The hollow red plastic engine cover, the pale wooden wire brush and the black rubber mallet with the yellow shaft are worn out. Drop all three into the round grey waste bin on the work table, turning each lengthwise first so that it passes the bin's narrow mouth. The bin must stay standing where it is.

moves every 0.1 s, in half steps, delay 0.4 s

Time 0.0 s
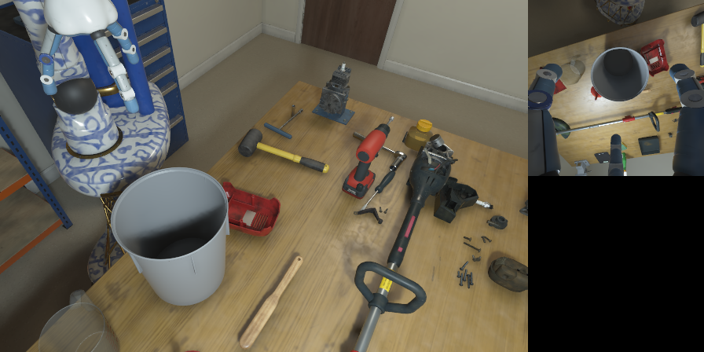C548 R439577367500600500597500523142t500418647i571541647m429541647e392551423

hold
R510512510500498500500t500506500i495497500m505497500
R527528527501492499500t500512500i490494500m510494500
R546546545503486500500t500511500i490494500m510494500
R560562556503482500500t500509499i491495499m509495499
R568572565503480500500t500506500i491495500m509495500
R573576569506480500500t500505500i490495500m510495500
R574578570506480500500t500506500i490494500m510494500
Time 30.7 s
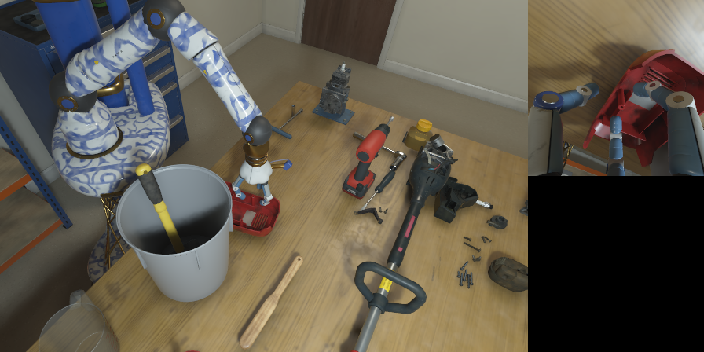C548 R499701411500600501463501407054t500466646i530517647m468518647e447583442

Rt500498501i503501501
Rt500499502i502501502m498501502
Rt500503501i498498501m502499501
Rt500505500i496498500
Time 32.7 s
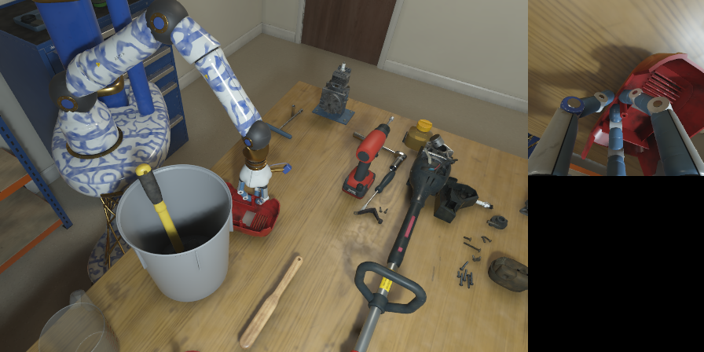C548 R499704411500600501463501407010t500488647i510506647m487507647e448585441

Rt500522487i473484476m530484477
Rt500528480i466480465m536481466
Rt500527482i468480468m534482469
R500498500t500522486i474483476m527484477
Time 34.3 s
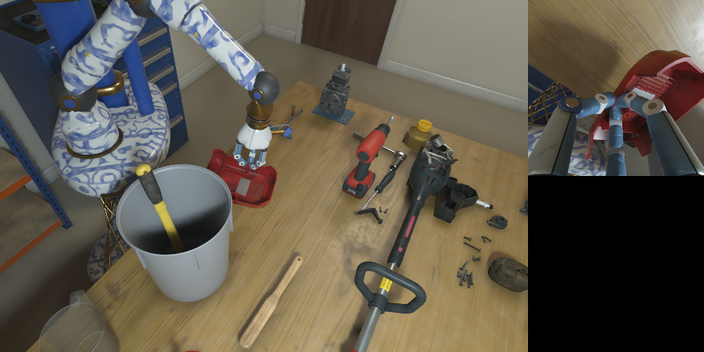C548 R494671418485599500475497403000t500491644i504503645m494503644e437572446

R465420499493474530500
R462422490492474528500
R462428482492474528500
R462432471490472530500
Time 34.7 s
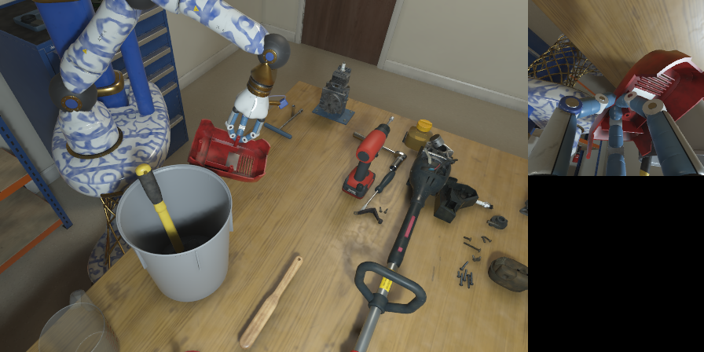C548 R486651422465594493494491401000t500491644i504503645m494503644e434569449

R462438462490474530500i471480471m532482468
R463444455490476530500
R463450446487478533500
R466458441487480533500
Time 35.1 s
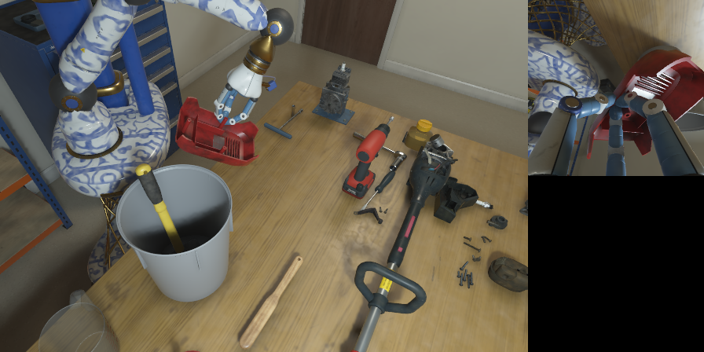C548 R478634419450585480516486402000t500491644i504503645m494503644e431567450

R467464437486484534500t500524483i469481469m531482470
R468470432485486535500
R471478429485488535500e518514501
R473484428483490534500
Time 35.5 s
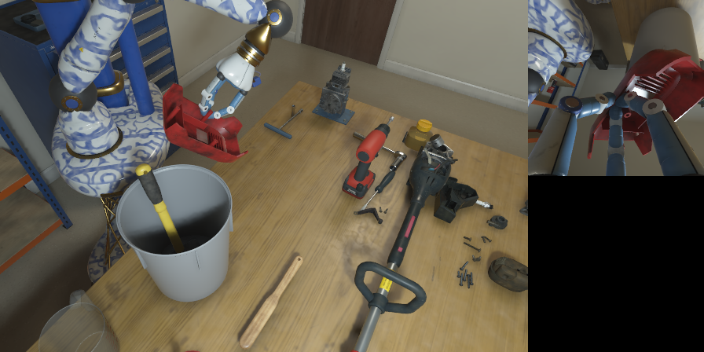C548 R469623408439571465536486408000t500491644i504503645m494503644e430566450

R476488431482494533500
R480492435482496533500
R484496445485496527500
R487498453486498523500
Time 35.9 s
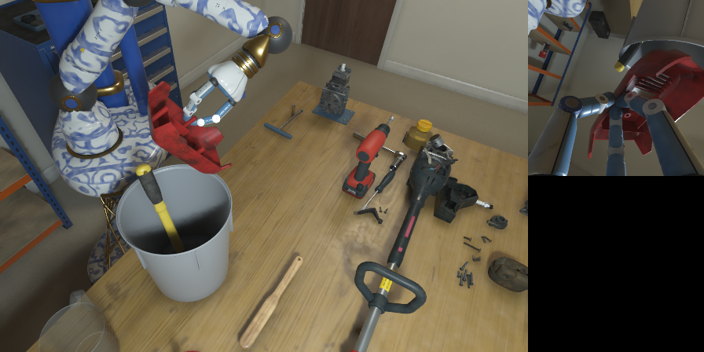C548 R462617393428550453548488413000t500491644i504503645m494503644e432568449

R490500465487500516500
R494500475492500511500
hold
R499498496
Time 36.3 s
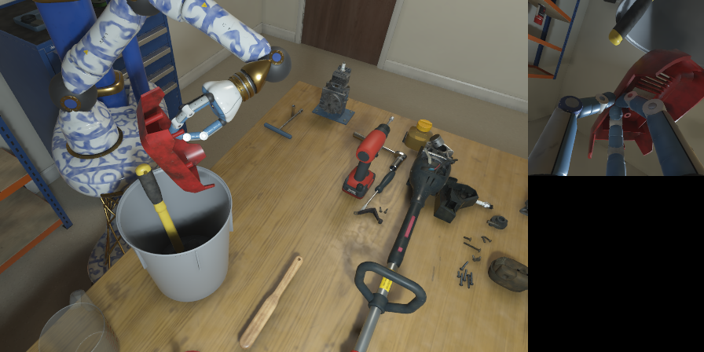C548 R458615380421528446553489416000t500491644i504503645m494503644e437572447

R499498499497498500500
hold
hold
R504526499494500503500
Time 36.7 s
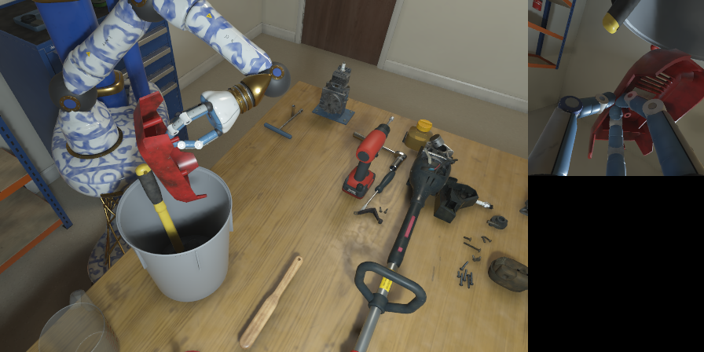C548 R457614376419520446553489416000t500491644i504503645m494503644e440574446

R508552497490502504500
R510558499492502503500
R504552499
R500540500
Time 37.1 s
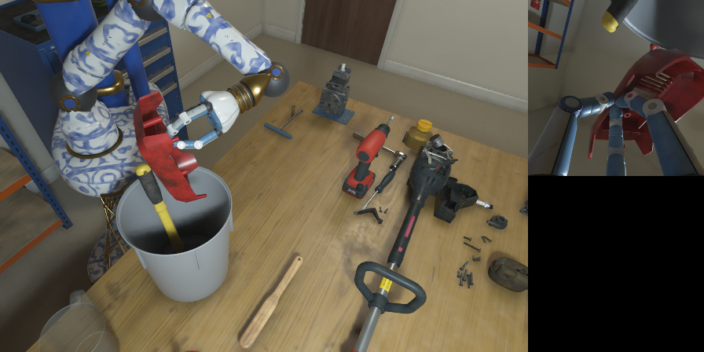C548 R456615375419519445554488417000t500491644i504503645m494503644e439574446

R500528500
R500514500
hold
hold
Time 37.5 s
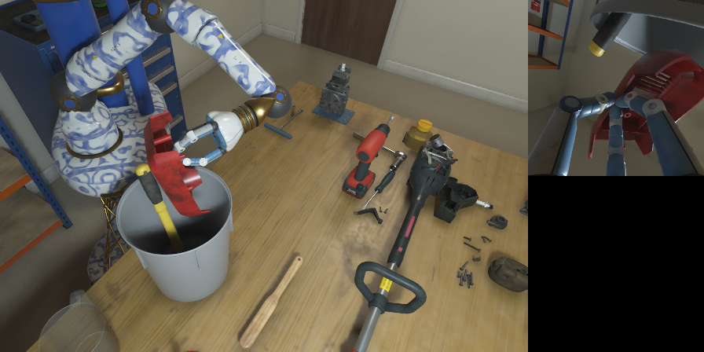C548 R458627375418515445553486417000t500491644i504503645m494503644e445581446

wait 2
Rt500513493i482489487m518490487
Rt500499500i499500500m501500500
R499496501i501500500m499500500
Rt500499500i501501500m499500500
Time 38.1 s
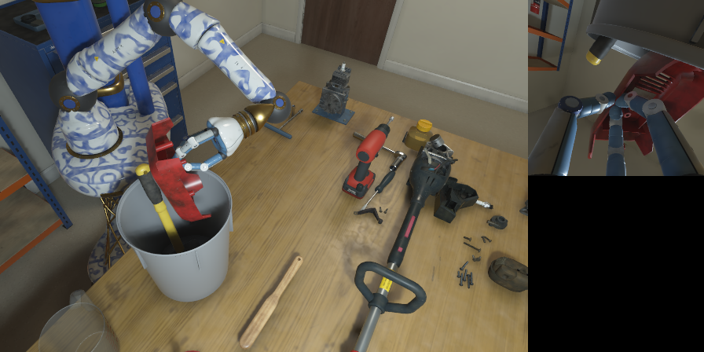C548 R458629375418515445554486417000t500491644i504503645m494503644e446583446

R500496500t500499499i501502499m498500499
R500496500t500498499i501503499m497499499
R500496500t500489501i512510501m488503500
R501494501t500480502i520515502m481506501
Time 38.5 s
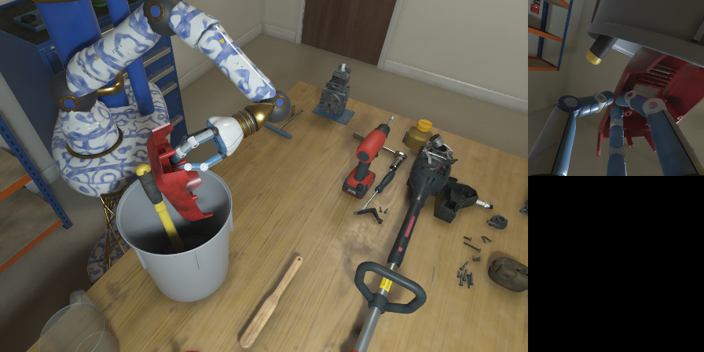C548 R458629375418516445554486417002t500489644i506503645m493506646e446582446

R518482507501498499500t500474502i528520502m474509500
R538470513504496493500t500477500i522514500m474511499
R562466502515490482500t500492500i509505500m489506500
R579470483527482470500t500502501i501499501m499502501
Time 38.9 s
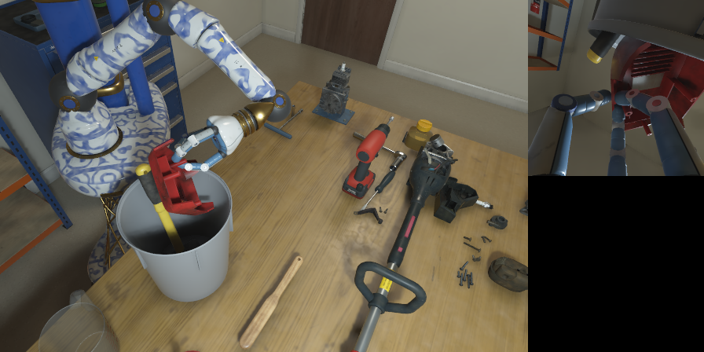C548 R458628375418516445554486417015t500482645i511505644m488510645e446582446

R585484463535478462500t500506501m505499501
R583498450539474457500i498498501
R582508443541472456500
R579520443541472456500
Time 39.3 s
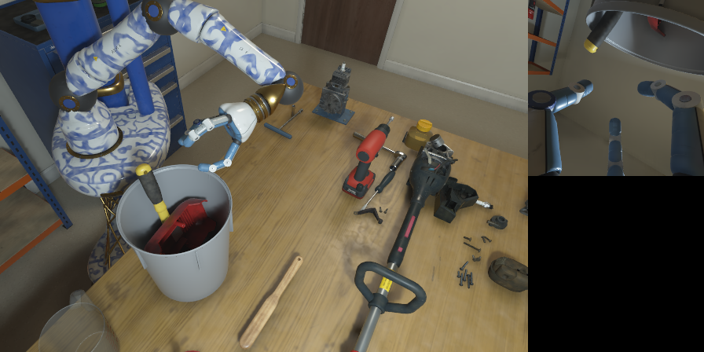C548 R469623376423528442557487419065t500459646i534520646m464519645e446582445

R579544443544472456500
R576566443542472457500
R569588447538474462500
R561604456534478466500
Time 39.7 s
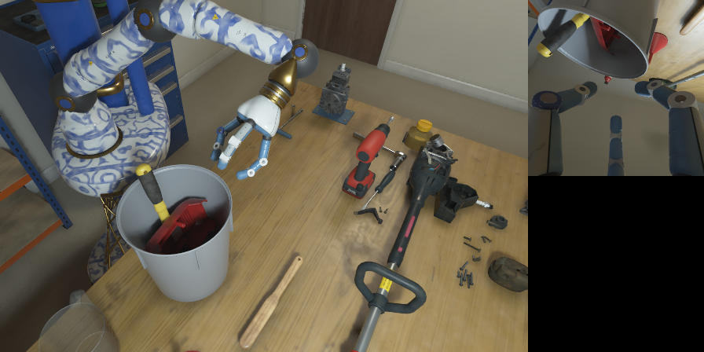C548 R487624366448565444567490426057t500464647i532518647m468518646e445580434

R552614462531480469500
R545620463528482472500
R541622467525486474500
R537620471521488479500
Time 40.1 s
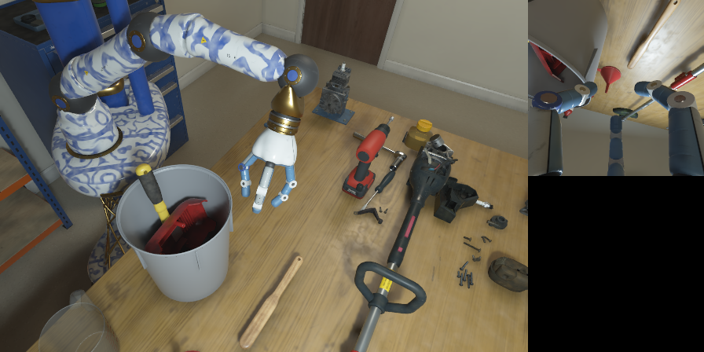C548 R503640355479589460577490437056t500464647i531518647m469518646e445584419

R527608476517490483500
R520594480514492486500
R513576487510494490500
R508560491
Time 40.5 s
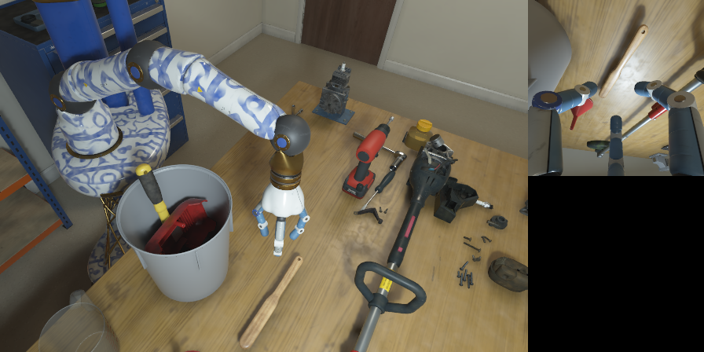C548 R514665348499597477581487443056t500464647i531518647m469518646e445592407

R504534496
hold
hold
R499500501501500499500
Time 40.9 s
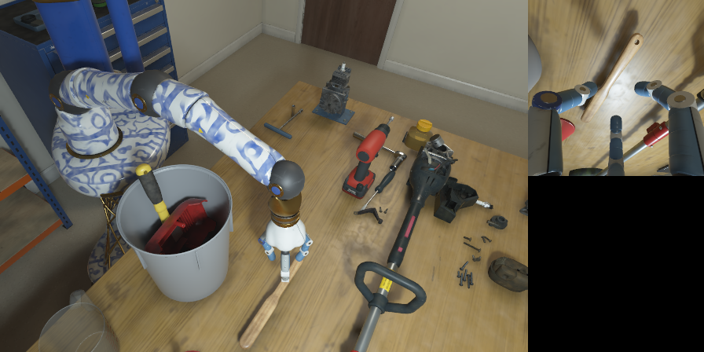C548 R518684345508599485583486446056t500464647i531518647m469518646e447604399

hold
hold
R504528496
R510556493500502500500
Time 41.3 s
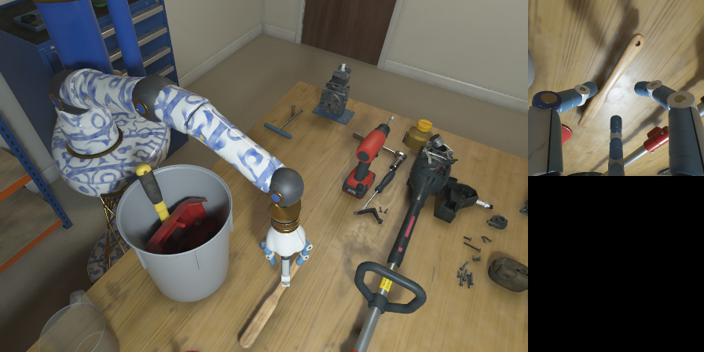C548 R518687344508599485583485446056t500464647i531518647m469518646e447606398

R510564493
R507554496
R503542497
R503528497
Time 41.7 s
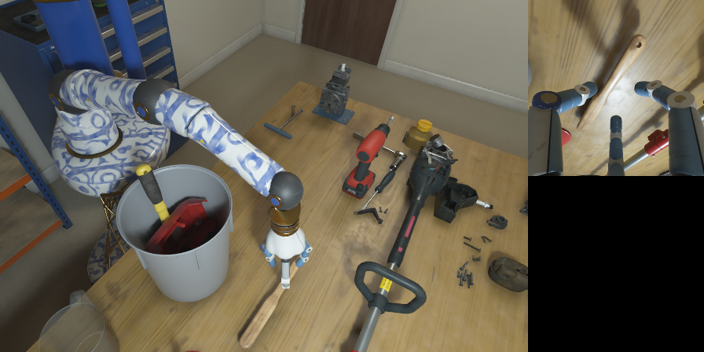C548 R519691344508599486583485446056t500464647i531518647m469518646e447608397

R501514499
hold
hold
hold
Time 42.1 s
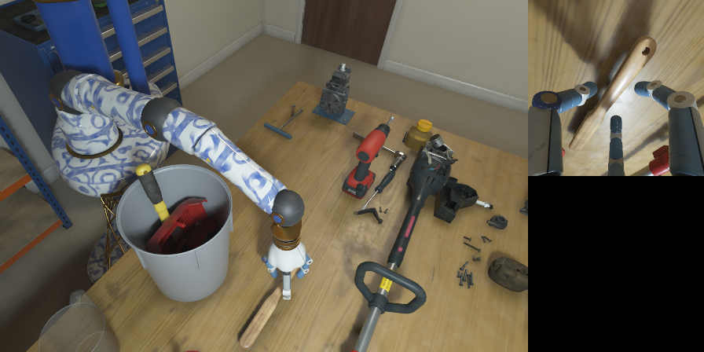C548 R520702343508599486582485445056t500464647i531518647m469518646e449618396

hold
Rt500510500i492495500m508495501
Rt500514502i490494500m510494500
Rt500514502i491495500
Rt500516500
Rt500520496m502499500
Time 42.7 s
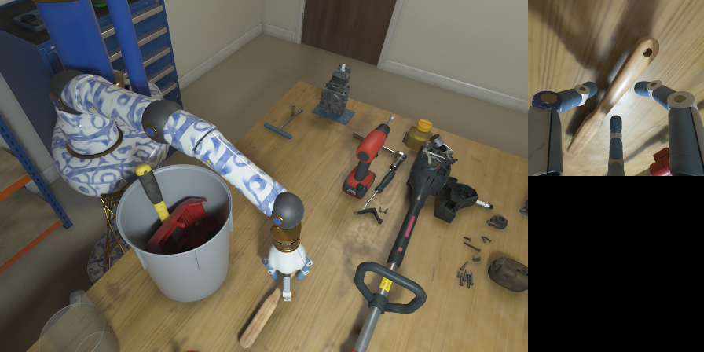C548 R520703343508599486582485445056t500464647i531518647m469518646e449620396

Rt500522493i498498499
Rt500524490i497495498m501498500
Rt500526487i496489497m501494500
Rt500527484i496482495m501488499
